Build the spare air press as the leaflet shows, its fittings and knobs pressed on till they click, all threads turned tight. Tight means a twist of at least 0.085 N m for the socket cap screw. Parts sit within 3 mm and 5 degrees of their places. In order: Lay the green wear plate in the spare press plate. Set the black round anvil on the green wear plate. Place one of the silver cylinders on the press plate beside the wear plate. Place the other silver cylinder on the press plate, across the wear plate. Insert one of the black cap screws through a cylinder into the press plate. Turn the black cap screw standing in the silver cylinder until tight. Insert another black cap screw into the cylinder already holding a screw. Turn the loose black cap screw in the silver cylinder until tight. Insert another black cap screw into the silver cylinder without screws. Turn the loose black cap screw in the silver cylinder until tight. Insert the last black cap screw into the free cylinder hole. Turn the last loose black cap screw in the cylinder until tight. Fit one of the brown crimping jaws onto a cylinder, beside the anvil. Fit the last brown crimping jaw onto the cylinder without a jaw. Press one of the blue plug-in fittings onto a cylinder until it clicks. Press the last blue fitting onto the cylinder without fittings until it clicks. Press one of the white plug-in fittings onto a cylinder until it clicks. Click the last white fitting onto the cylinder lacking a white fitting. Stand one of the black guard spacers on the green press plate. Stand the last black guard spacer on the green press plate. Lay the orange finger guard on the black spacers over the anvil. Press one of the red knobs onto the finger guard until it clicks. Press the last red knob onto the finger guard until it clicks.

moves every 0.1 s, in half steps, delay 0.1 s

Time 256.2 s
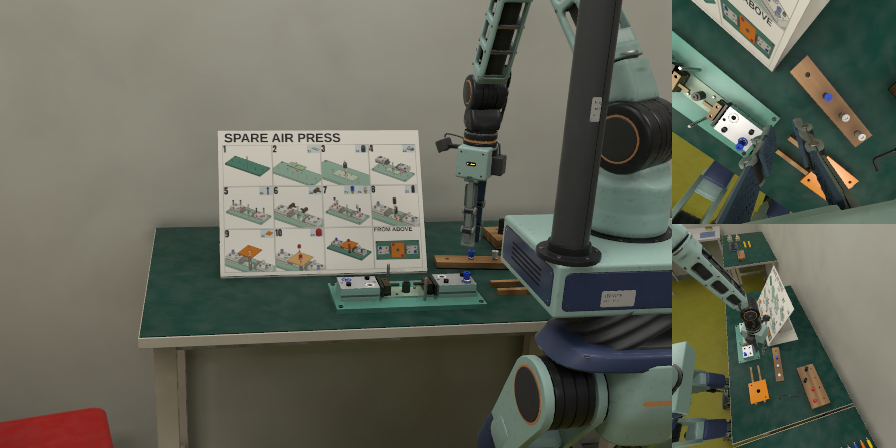C519 R572636640500600498544502590029e582490594

R521502592e497528542
R515514567
R508528538
R501524513
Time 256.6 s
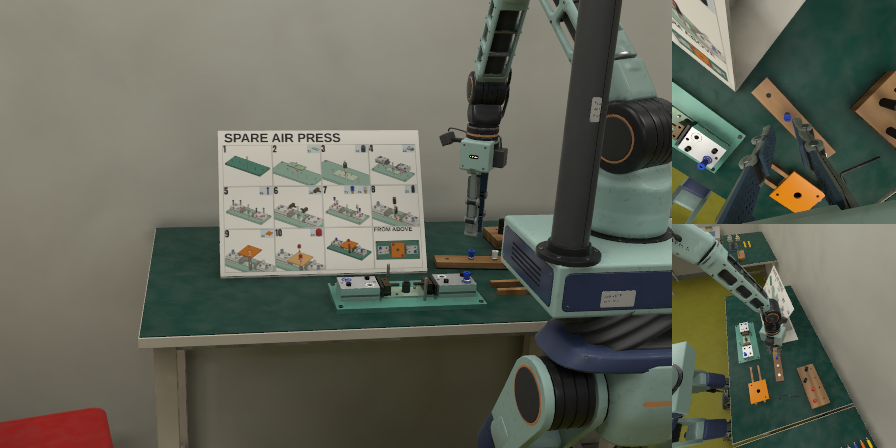C519 R576638657500600499544501590029e582496604

R499510502
hold
R500500500502500501500
R500500500
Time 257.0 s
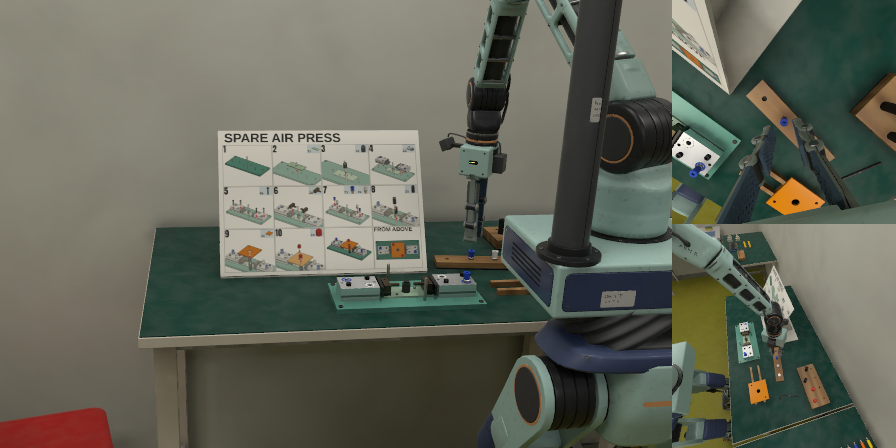C519 R576640657500600499544501590029e582499607

hold
R500514500
R498536499
R497546501
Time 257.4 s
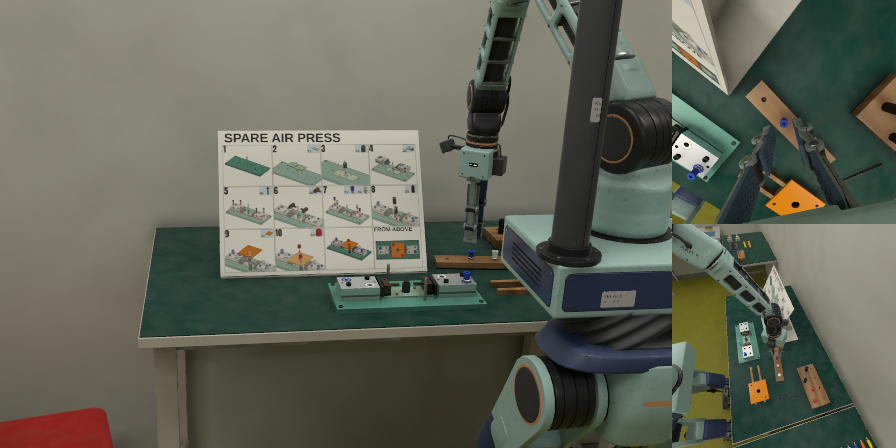C519 R576643657500600500544500590029e582499608

R499542502
R502526501
hold
R498500499
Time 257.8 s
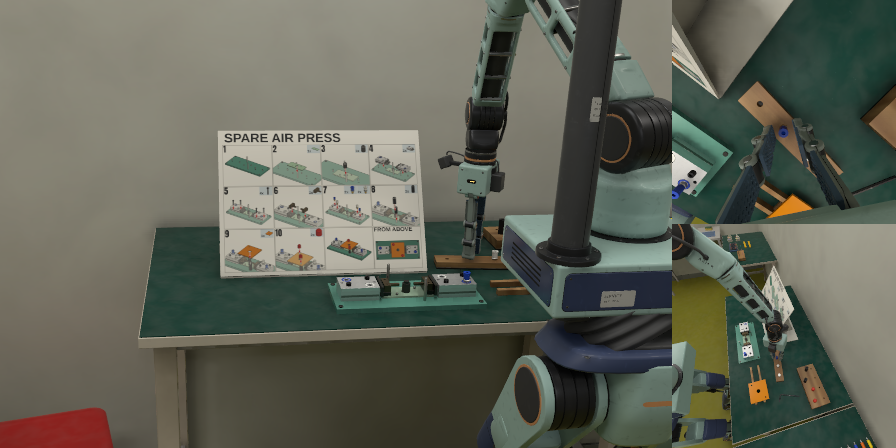C519 R576650657500600500544501590029e581504613

R498500499502500501472
R500500500
hold
hold
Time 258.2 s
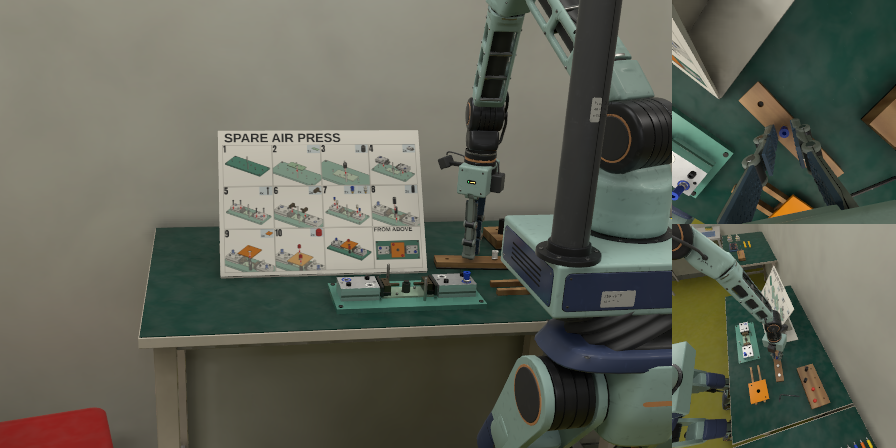C519 R576650657499600500544500590018e581504613

hold
hold
hold
hold
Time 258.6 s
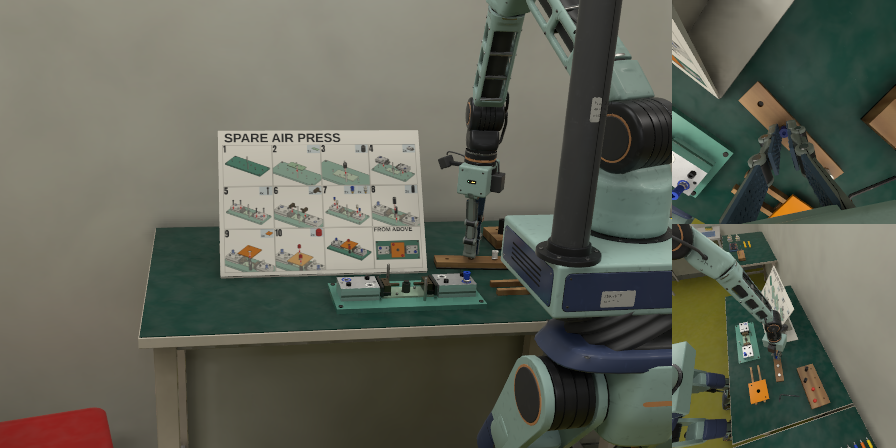C519 R576650657499600500544500590011e581504613

R500480500
R498456499
R492432494
R482422486
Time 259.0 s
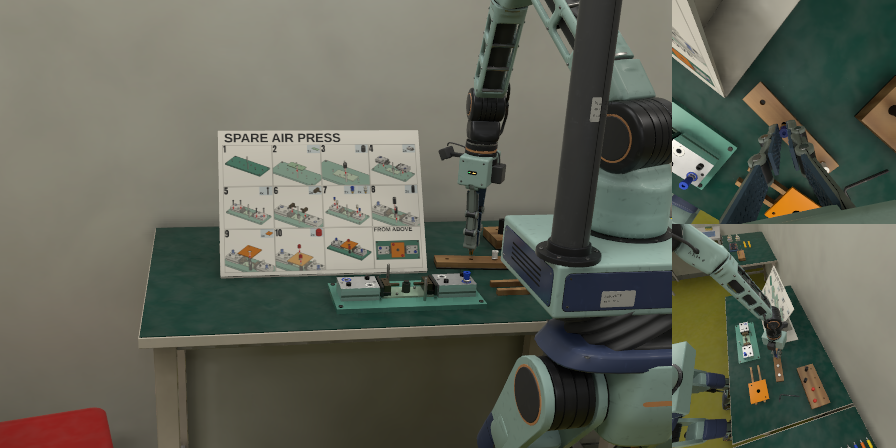C519 R575641657499600501544500590011e582498607

R460440467
R436466451498500499500
R421486440e461490453
R418496437498500499500
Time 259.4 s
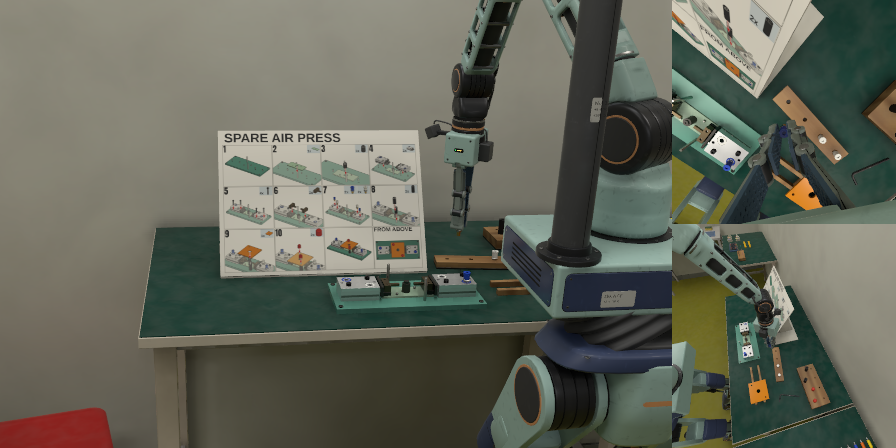C519 R565632649500600500544500590011e580493598

R418500437
R419502439
R418500438497500501500
R417500440
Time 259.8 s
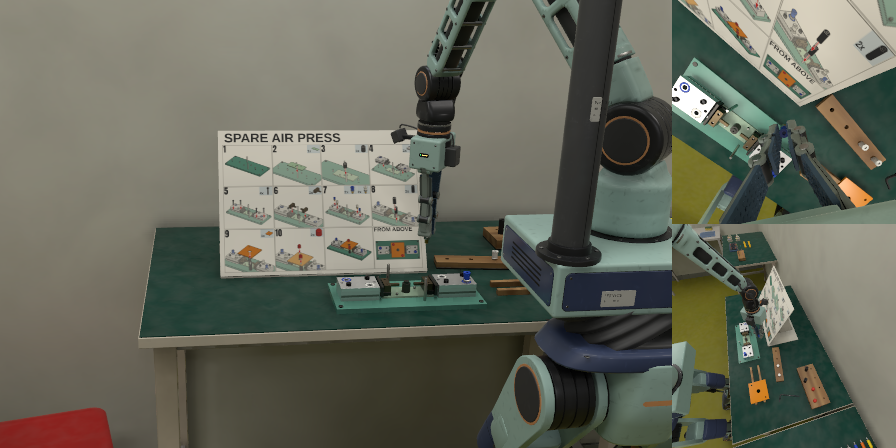C519 R547632636500600500544500590011e572492588

R418500443
R413500443
R412500447
R414502452e461518468
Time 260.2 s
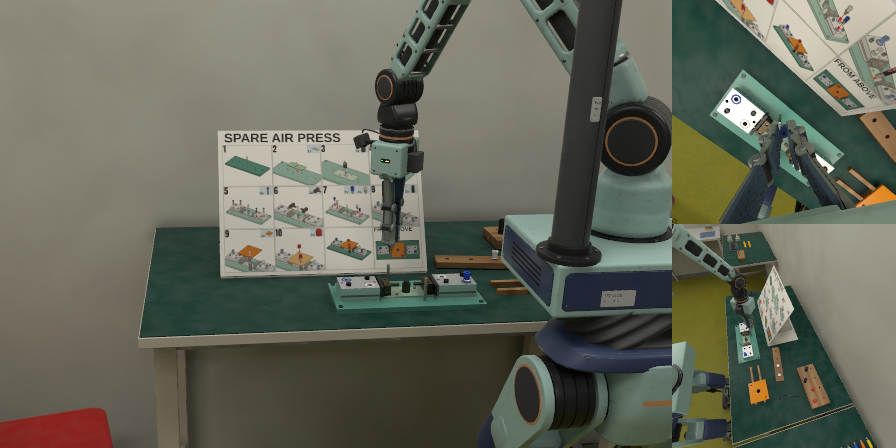C519 R528632623500600499544500590011e565494581

R417510456e459524474
R427518462499500502500e461526483
R453528478e469526496
R481534489e478522506
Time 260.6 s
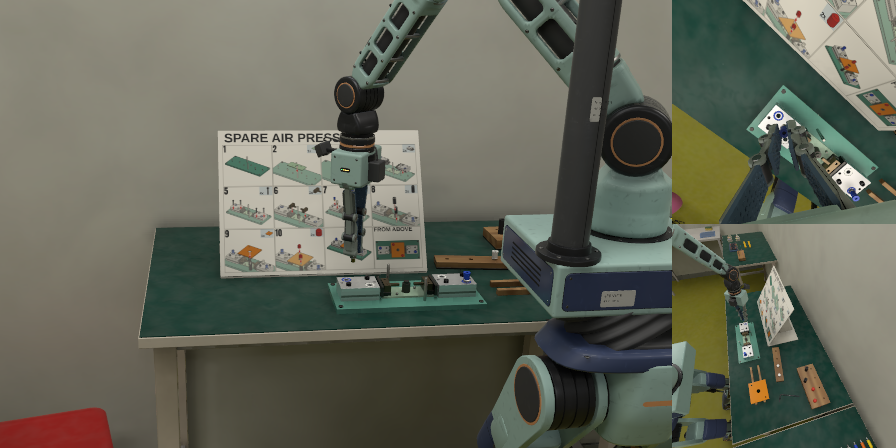C519 R511635614500600499544501590011e556499575

R496522498e490512509
R500506500499500502500e498504504
R502500501
hold
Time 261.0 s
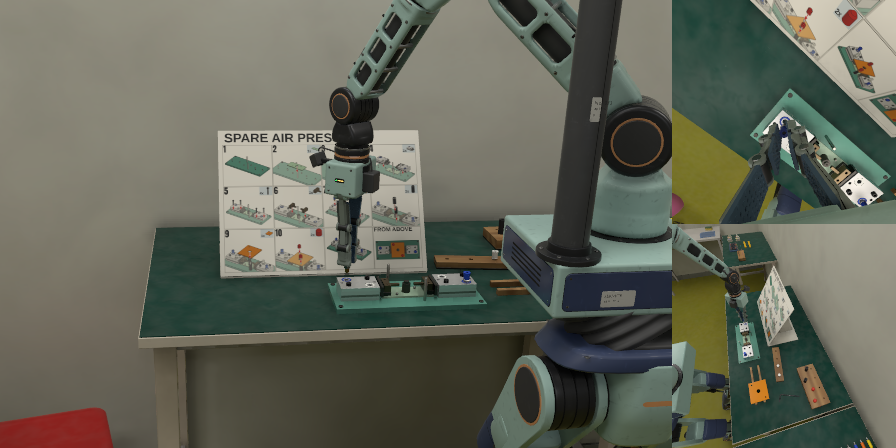C519 R510639613499600499544501590011e553502576

hold
R500500500
R500502500
R500504500
R500506500502500501500
R500510500
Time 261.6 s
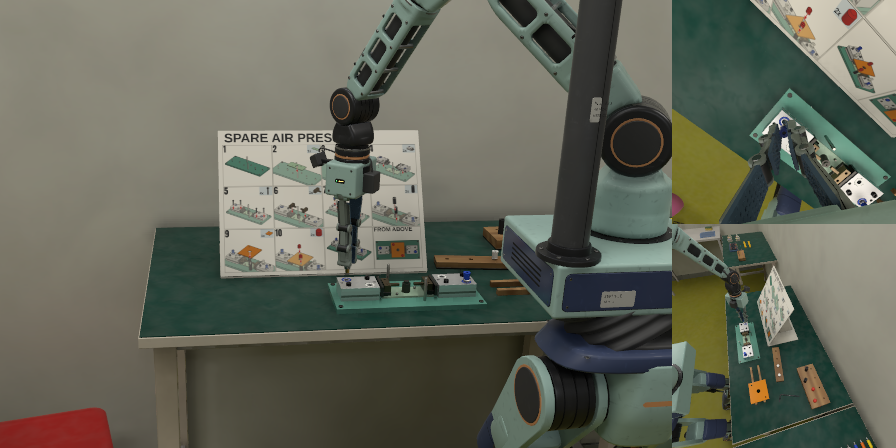C519 R510640613500600499544501590011e553502576

R500512500
R499510502
R499510502
R500510500
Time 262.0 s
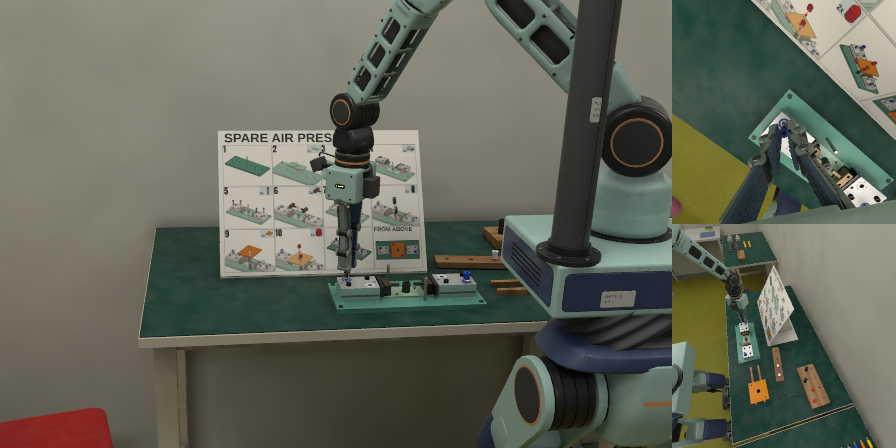C519 R510642614499600499544501590011e552503576

R500510500
R500510500
R500510500
R500510500
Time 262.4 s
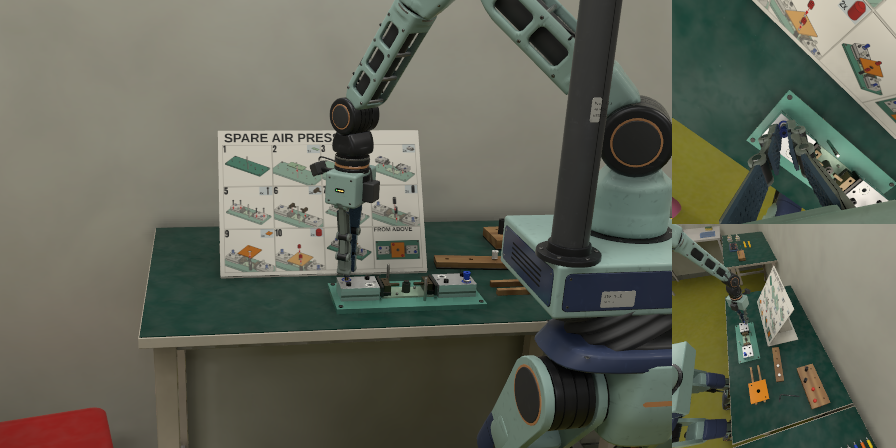C519 R510644614499600499544501590011e551504577

R500508500
R500500500
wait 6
R500502500
R500504500
R500506500
R501510498
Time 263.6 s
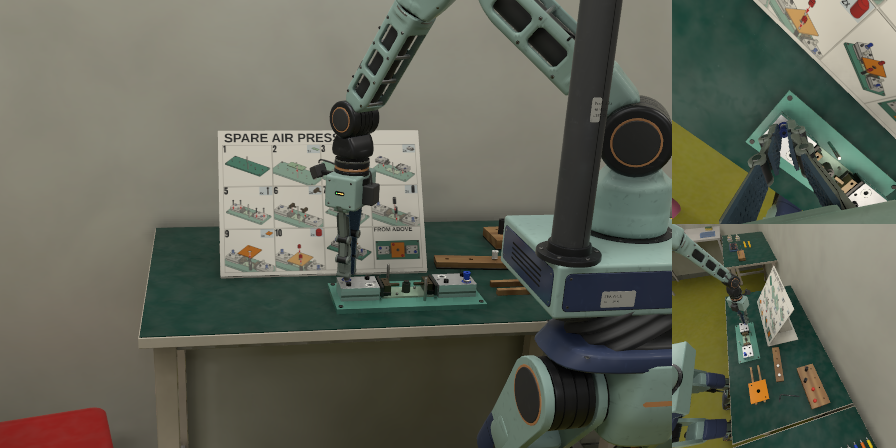C519 R510645614499600500544501590011e550505577

R501512498
R501514498
R500516500
R500518500
R501520498
R501522498
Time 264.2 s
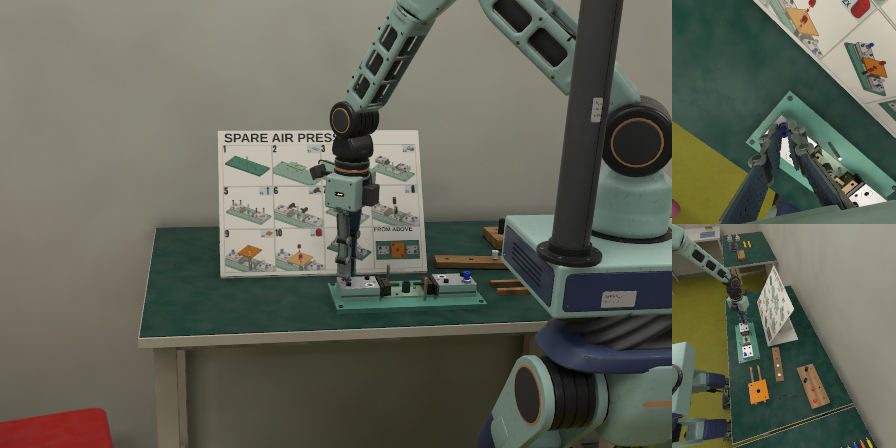C519 R510645614499600500544501590011e550505577

hold
R500502500
hold
hold
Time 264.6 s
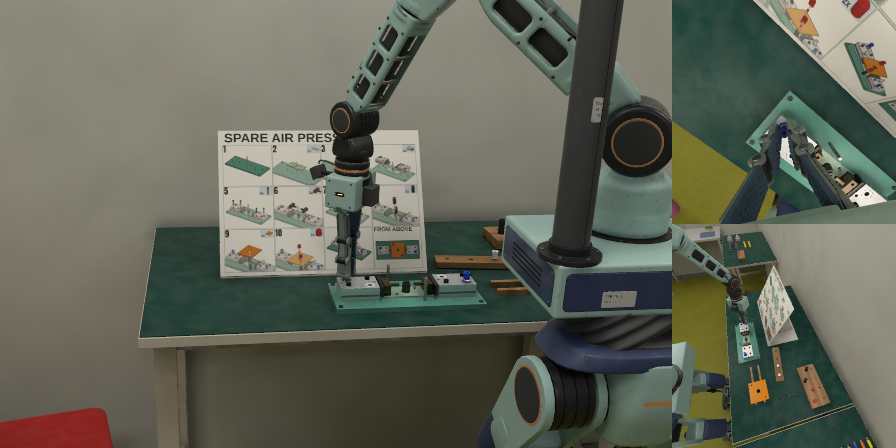C519 R510645614499600500544501590011e550505577

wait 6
R501500498
hold
R500498500
R500498500498500499512
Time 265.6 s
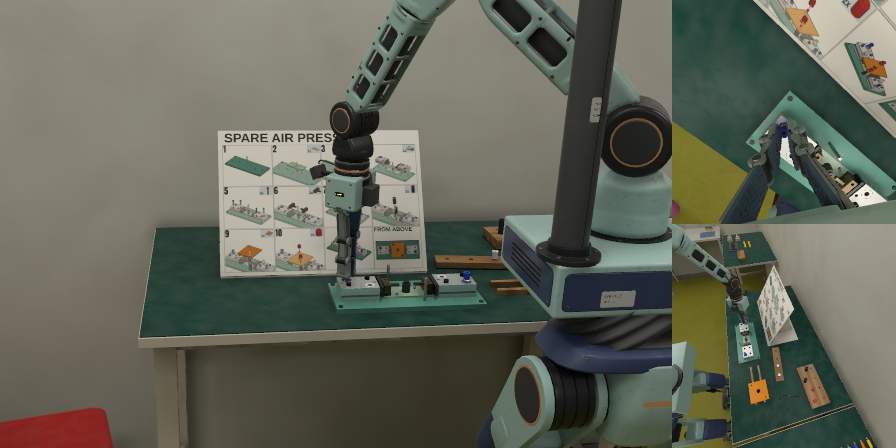C519 R510645614499600500544501590011e550505577

hold
hold
R500500500
R502498501
